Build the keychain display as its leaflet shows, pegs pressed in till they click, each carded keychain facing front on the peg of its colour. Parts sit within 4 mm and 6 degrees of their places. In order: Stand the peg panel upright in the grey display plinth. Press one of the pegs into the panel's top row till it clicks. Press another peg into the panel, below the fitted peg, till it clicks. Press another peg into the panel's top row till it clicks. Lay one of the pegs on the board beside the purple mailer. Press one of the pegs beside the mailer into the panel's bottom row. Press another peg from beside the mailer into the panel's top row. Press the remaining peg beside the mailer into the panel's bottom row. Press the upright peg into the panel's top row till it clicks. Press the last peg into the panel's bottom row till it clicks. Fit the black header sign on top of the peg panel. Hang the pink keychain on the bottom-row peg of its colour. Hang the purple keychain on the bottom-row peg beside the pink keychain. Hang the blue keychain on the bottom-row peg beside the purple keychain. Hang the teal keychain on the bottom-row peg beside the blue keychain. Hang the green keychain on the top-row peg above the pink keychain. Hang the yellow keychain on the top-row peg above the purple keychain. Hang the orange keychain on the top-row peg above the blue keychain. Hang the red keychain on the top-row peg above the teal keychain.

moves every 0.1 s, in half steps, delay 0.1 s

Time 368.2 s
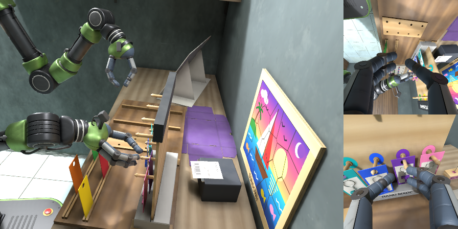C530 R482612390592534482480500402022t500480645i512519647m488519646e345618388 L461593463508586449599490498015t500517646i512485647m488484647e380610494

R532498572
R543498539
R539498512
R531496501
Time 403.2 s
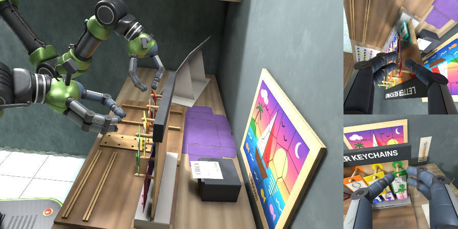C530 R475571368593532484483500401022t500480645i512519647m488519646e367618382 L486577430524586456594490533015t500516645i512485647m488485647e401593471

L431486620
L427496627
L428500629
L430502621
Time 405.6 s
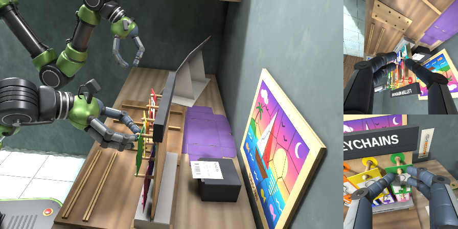C530 R484582368592534481480500402022t500480645i512519647m488519646e366618384 L469574462524586456594490533015t500516645i512484647m488485647e394601488

hold
R485498503
R461498509
R447498535
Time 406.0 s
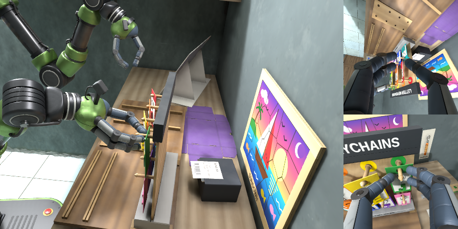C530 R486582368592534481480500402022t500480645i512519647m488519646e368617383 L469574462524586456594490533015t500516645i512484647m488485647e394601488

R451498566
R480498592
R509498598
R532498572
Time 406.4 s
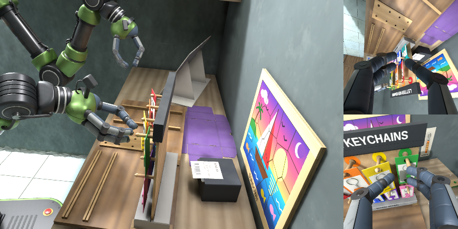C530 R479582375592534481480500402022t500480645i512519647m488519646e361618386 L469574462524586456594490533015t500516645i512484647m488485647e394601488

R540498540
R539498512
R531498501
R522498498 L496498500
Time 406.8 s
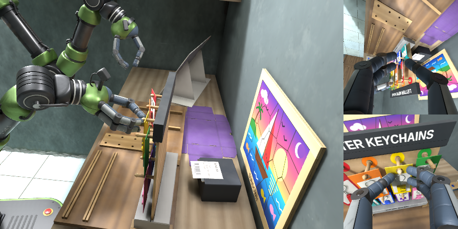C530 R485582384592534481480500402022t500480645i512519647m488519646e364618386 L469574462524586456594490533015t500516645i512484647m488485647e394601488

R509498500
R485498503
R461498509
R449498536
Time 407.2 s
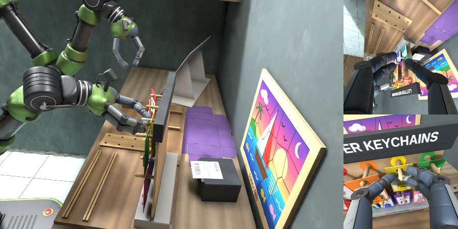C530 R488582384592534481480500402022t500480645i512519647m488519646e367618386 L469574462524586456594490533015t500516645i512484647m488485647e394601488

R451498565
R478498591
R510498596
R532498572
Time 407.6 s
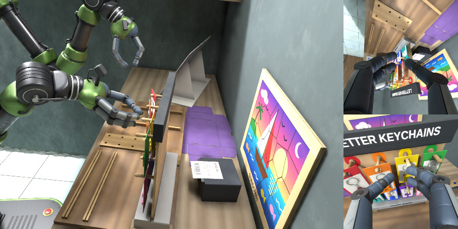C530 R481582392592534481480500402022t500480645i512519647m488519646e360618387 L468574462524586456594490533015t500516645i512484647m488485647e394601488

R542498541
R538498514
R531498501
R520498497
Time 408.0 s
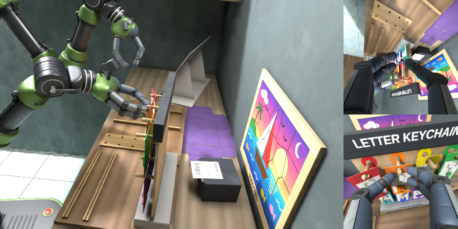C530 R487582401592534481480500402022t500480645i512519647m488519646e366618388 L469574462524586456594490533015t500516645i512484647m488485647e394601488

hold
R486498501
R461498509
R448498538
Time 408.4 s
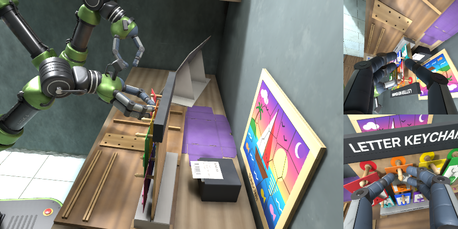C530 R489582400592534481480500402022t500480645i512519647m488519646e368617388 L469574462524586456594490533015t500516645i512484647m488485647e394601488

R451498566
R478498591
R510498596
R532498572
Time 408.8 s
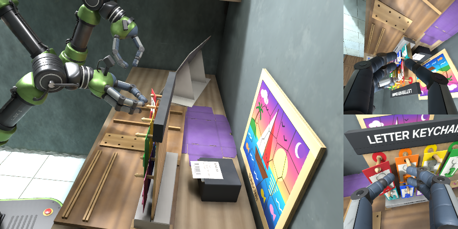C530 R483582408592534481480500402022t500480645i512519647m488519646e363618388 L468574462524586456594490533015t500516645i512484647m488485647e394601488

R542498541
R539498512
R531498501
R520496497
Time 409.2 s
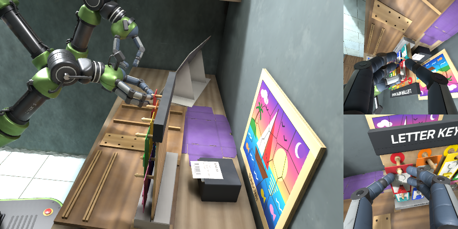C530 R489582417592534481480500402022t500480645i512519647m488519646e369617391 L469574462524586456594490533015t500516645i512484647m488485647e394601488

hold
R484498500
R458500502
R425500496500498500500
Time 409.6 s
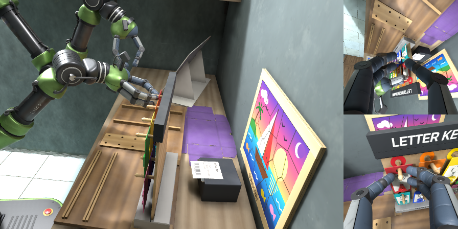C530 R491582417592534481480500402022t500480645i512519647m488519646e372617391 L469574462524586456594490533015t500516645i512484647m488485647e394601488

R405500483500494500500
R409498446500486500500
R421498410500480500500
R437498382500474500500
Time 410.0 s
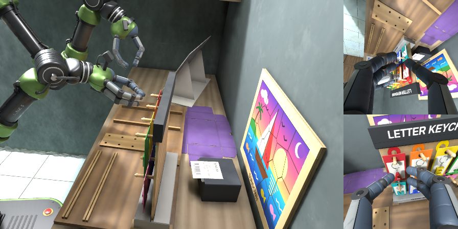C530 R479582415593534484483500401022t500480645i512519647m488519646e360618388 L469574462524586456594490533015t500516645i512484647m488485647e394601488

R443498369500472500500
R445496366500470500500
R446496364501470498500
R446496364501470498500
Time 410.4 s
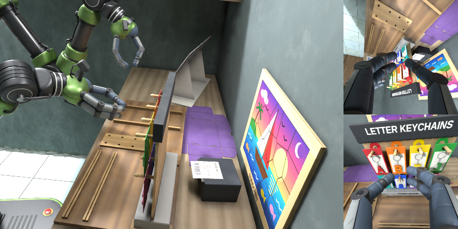C530 R469582396594535498498500400022t500480645i512519647m488519646e351618388 L469574462524586456594490533015t500516645i512484647m488485647e394601488

R448496370501472498500
R461496404500480500500
hold
hold
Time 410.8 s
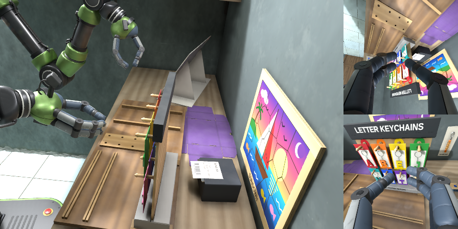C530 R461581376593534513514501401022t500480645i512519647m488519646e356618387 L469574462524586456594490533015t500516645i512484647m488485647e394601488

R496500495
hold
hold
hold
